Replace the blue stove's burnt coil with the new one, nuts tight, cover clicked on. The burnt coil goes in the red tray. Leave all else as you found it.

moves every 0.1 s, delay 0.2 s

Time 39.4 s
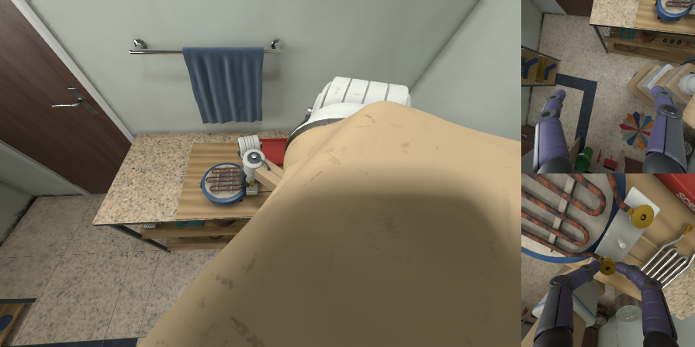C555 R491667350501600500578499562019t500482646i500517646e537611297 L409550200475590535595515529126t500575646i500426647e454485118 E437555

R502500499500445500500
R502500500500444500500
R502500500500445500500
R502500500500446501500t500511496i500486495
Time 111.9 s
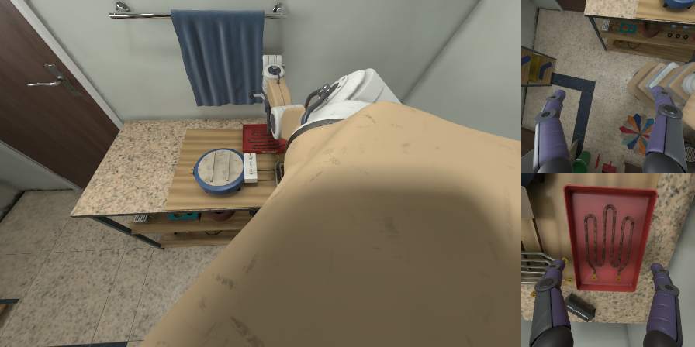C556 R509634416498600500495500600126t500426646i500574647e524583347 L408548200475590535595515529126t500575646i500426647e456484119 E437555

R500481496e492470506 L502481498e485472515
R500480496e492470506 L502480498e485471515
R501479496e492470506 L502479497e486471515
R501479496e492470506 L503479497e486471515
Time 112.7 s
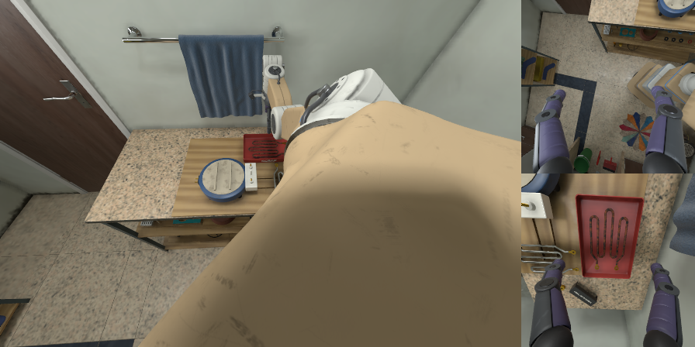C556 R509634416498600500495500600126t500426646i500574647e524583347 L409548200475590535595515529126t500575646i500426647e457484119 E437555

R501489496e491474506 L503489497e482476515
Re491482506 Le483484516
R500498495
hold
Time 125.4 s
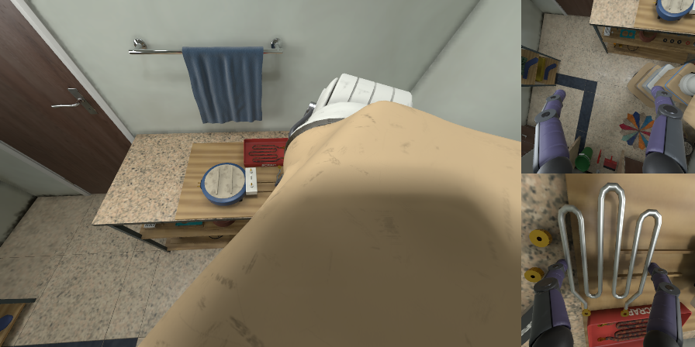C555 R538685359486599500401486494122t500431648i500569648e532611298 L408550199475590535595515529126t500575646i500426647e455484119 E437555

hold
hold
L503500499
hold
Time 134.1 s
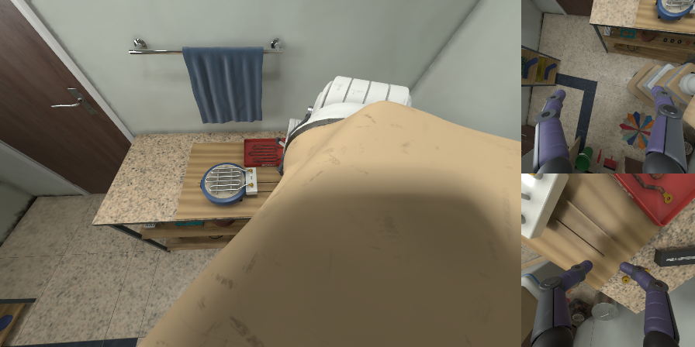C555 R533661364498600501580501560037t500469646i500522645e537611295 L408551200475590535595515529126t500575646i500426647e456484119 E437555

R543502505500527499500
R543504504500526499500t500494502
R539508504500522499500
R534514503500518499500
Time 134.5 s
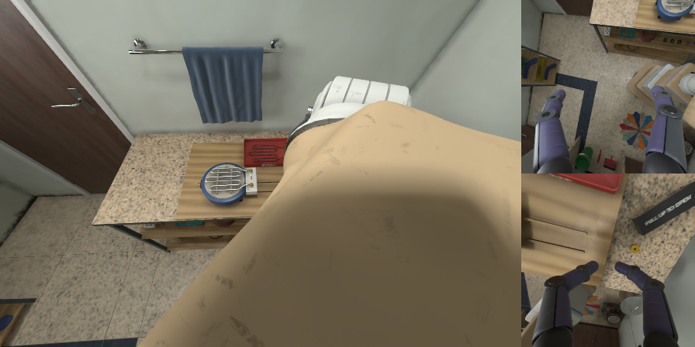C555 R552661366499600500598501520029t500476645i500521646e541610300 L408550200475590535595515529126t500575646i500426647e455484119 E437555

R527521502500515499500
R519527502500511499500
R511530501500506499500
R505531500
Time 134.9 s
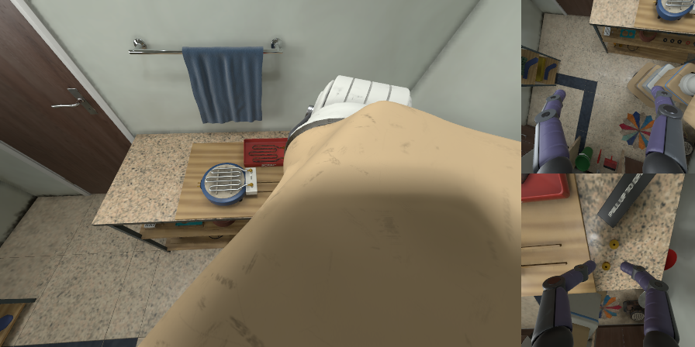C555 R566667367499600500599501490037t500473646i500526647e542609306 L408550200475590535595515529126t500575646i500426647e455484119 E437555

R503530500 L503499498
R502527500
R501523499
R500519499
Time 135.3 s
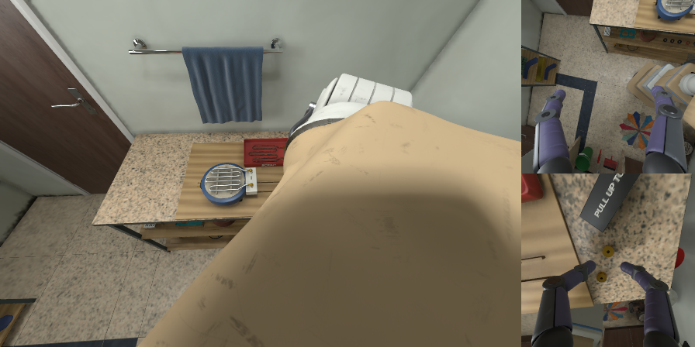C555 R569680368499600500599501484037t500473646i500527647e539608311 L408550200475590535595515529126t500575646i500426647e455484119 E437555

R500511499
R501504499
hold
hold
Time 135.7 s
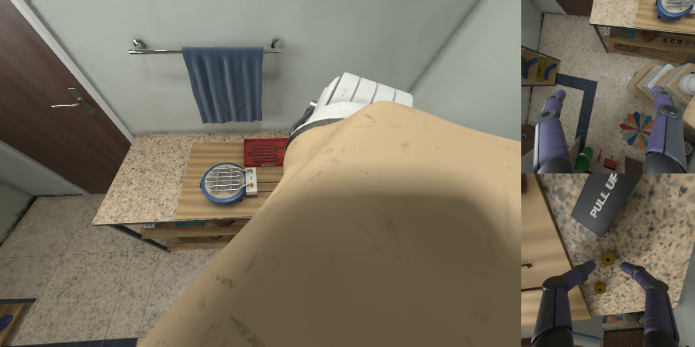C555 R569688368500600500599500485037t500473646i500527647e538607313 L408550200475590535595515529126t500575646i500426647e455484119 E437555

hold
R501507501500501500500t500501500i500499499
R501514502
R501515501i500499500
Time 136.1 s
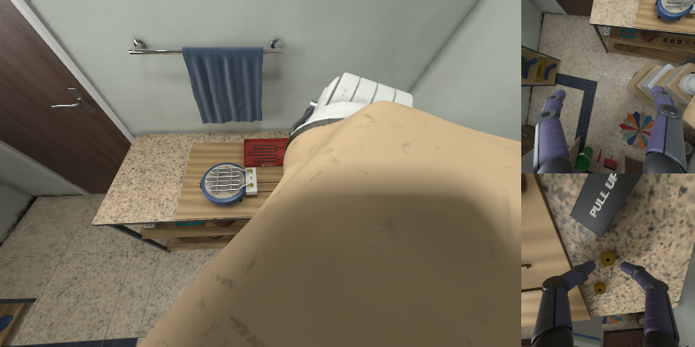C555 R569688368500600500599500485037t500473646i500527647e538607313 L408550200475590535595515529126t500575646i500426647e455484119 E437555

R501512499
R501507499
hold
hold
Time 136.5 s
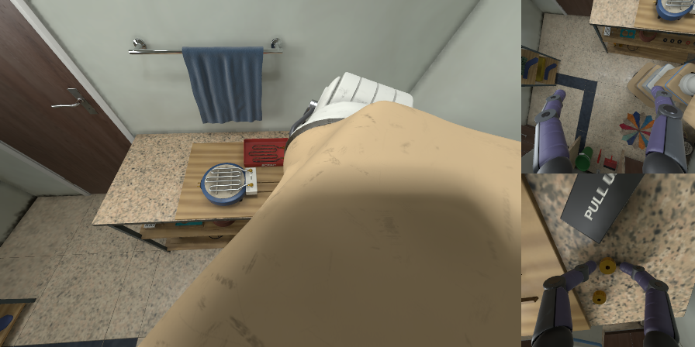C555 R569694368500600500599500484035t500474646i500526647e539606316 L408550200475590535595515529126t500575646i500426647e455484119 E437555

hold
hold
hold
R500501499
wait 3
Rt500504500i500495500
hold
Rt500504500i500495500
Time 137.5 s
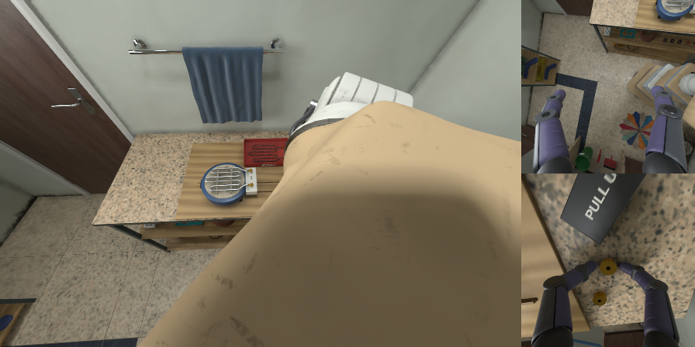C555 R569694368500600500599500484034t500474646i500525647e538606316 L408550200475590535595515529126t500575646i500426647e455484119 E437555

Rt500504500i500495500
Rt500501500i500497499
Rt500505499i500491497
Rt500510497i500484494
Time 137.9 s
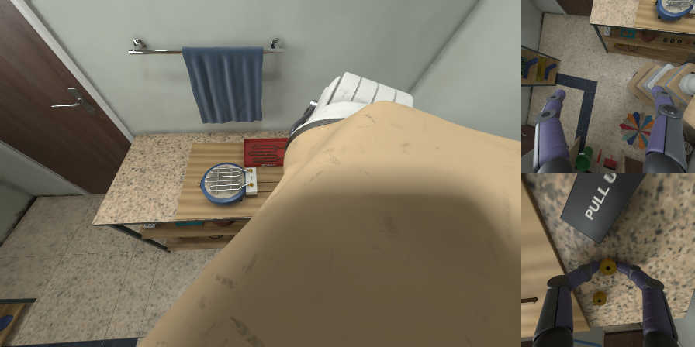C555 R569694368500600500599500484024t500480646i500520647e538606316 L408550200475590535595515529126t500575646i500426647e455484119 E437555

Rt500513495i500482493
hold
Rt500513495i500482493
hold
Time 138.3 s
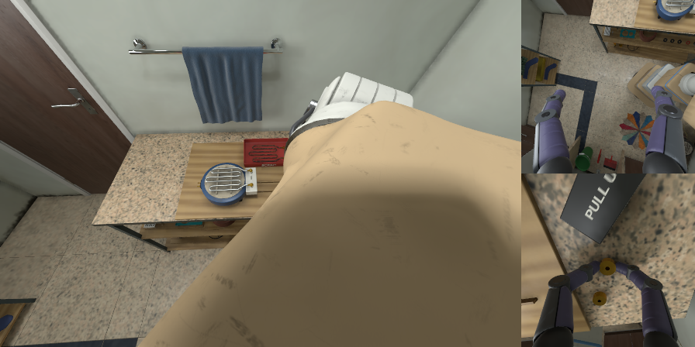C555 R569694368500600500599500484019t500481645i500517646e538606316 L408550200475590535595515529126t500575646i500426647e455484119 E437555

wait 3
R501494499500498500500
R501482499500493500500
R501470499500480500500
R500463499500463500500
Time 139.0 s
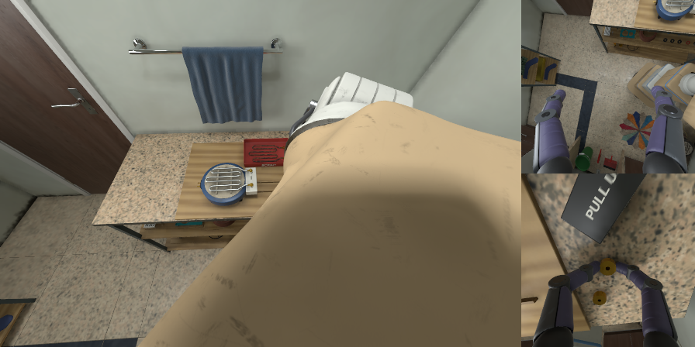C555 R569693368500600500599500485019t500481645i500517646e538606316 L408550200475590535595515529126t500575646i500426647e455484119 E437555

R500461499500452501500
R500463499499447501500
R499467499499447501500
R495470500500447501500
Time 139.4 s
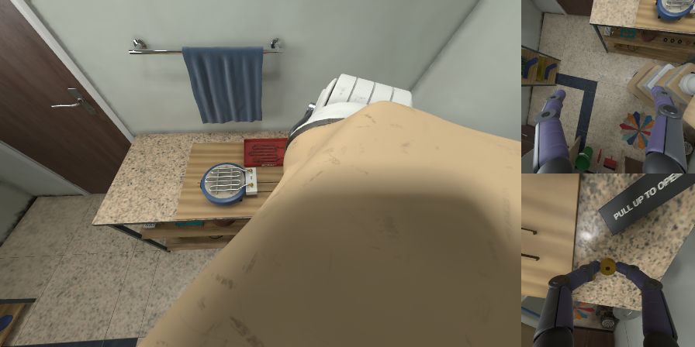C555 R568677368501600501594499534019t500482645i500517646e540609308 L408550200475590535595515529126t500575646i500426647e456484119 E437555

R488474500500447501500
R481480500499446501500
R477487500499446500500
R476493500500447500500e484500503
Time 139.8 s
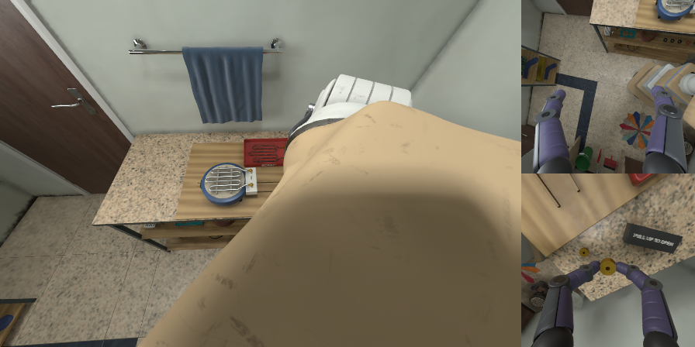C555 R565664368500600501542499591019t500482645i500517646e539609305 L408550200475590535595515529126t500575646i500426647e455484119 E437555

R475497500500448501500
R474499500500448501500
R474500500499448501500
R475500499499447501500
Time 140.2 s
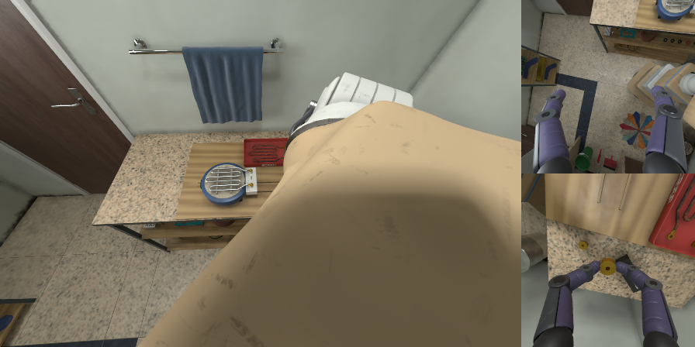C555 R554660369501600501463500593019t500482645i500517646e532609306 L408550200475590535595515529126t500575646i500426647e456484119 E437555

R474500500500447501500
R474500500500447501500
R474499500500447501500
R475499500500447501500
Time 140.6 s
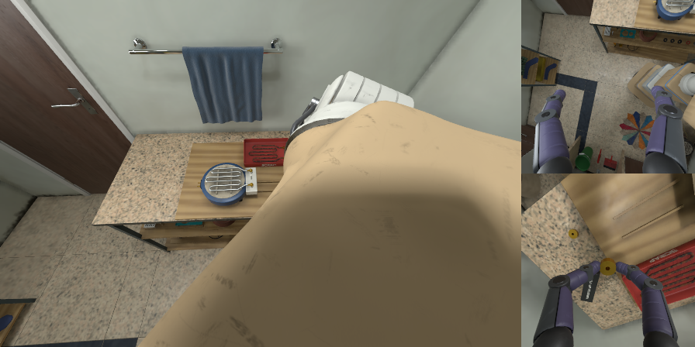C555 R543660369500600500408500539019t500482645i500517646e526609306 L408550200475590535595515529126t500575646i500426647e456484119 E437555

R474499500500447500500
R473499500500447500500
R473499499500447501500
R473498499500447501500
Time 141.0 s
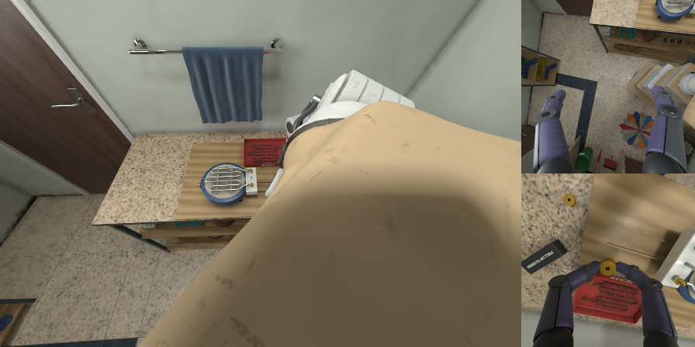C555 R531660369501600500408501461019t500482645i500517646e521608307 L408550199475590535595515529126t500575646i500426647e456484119 E437555

R472498500500448501500e496497509
R470498500500447501500e500498507
R470498499500448501500e500498508
R468498499500447501500e499497510
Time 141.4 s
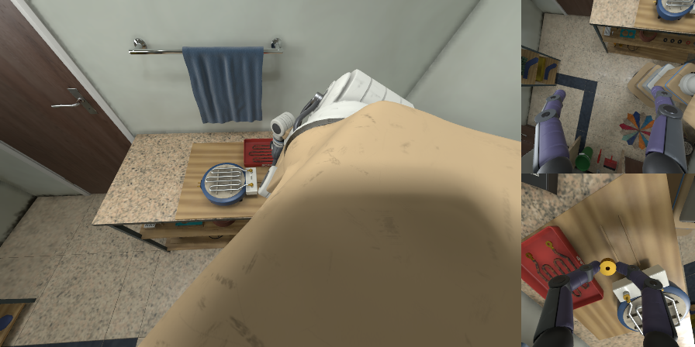C555 R518660369500600500465500406019t500482645i500517646e516607308 L408550199475590535595515529126t500575646i500426647e456484119 E437555

R465498499500447501500e498496514
R462498499500448501500e499495517
R463498500500457501500
R470499499500473501500
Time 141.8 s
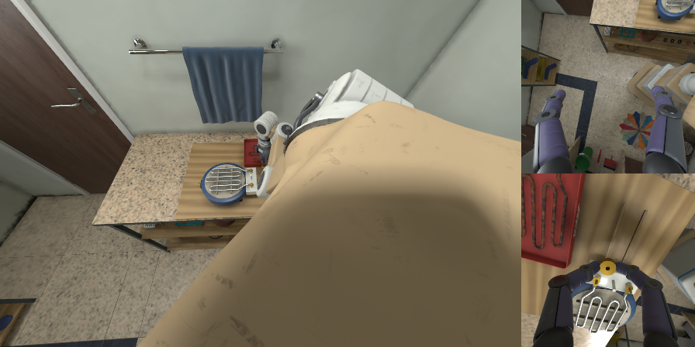C555 R503660369501600500542499409019t500482645i500517646e514606309 L408550199475590535595515529126t500575646i500426647e456484119 E437555

R480499499500487502500
hold
R500497499
hold
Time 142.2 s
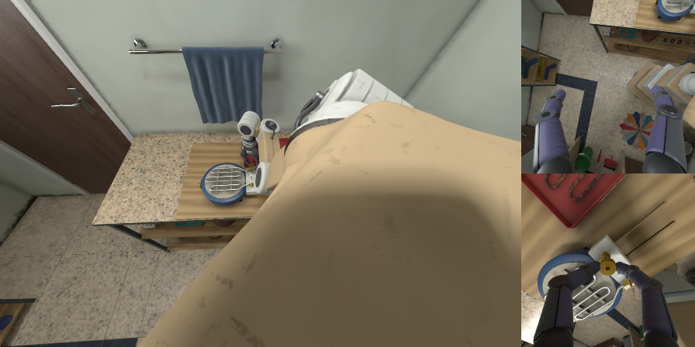C555 R490661370501600500578499437019t500482645i500517646e513604313 L408550199475590535595515529126t500575646i500426647e456484119 E437555

hold
hold
R500497499501499501500
hold
R501502499i500483494
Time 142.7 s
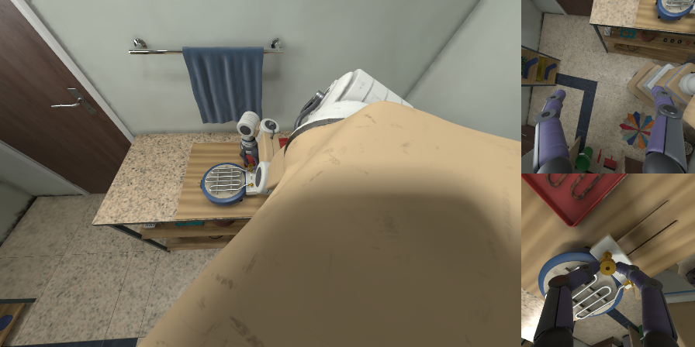C555 R490661370500600500578499437019t500482645i500517646e513604313 L408550199475590535595515529126t500575646i500426647e456484119 E437555

R501507499
R501507499
R501504499
R501501498
